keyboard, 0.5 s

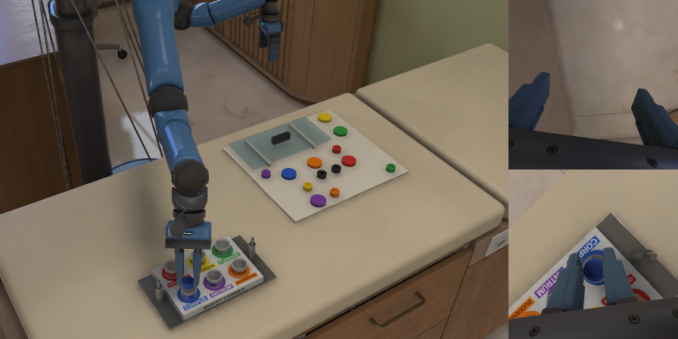R -102 1062 917, 0 87 -50, -100 0 0, 25. L 91 1109 2012, 0 100 0, -30 0 95, 94. Base. Camera 1925, 2 63 77, 100 -4 0

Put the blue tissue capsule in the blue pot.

R> f12 z20
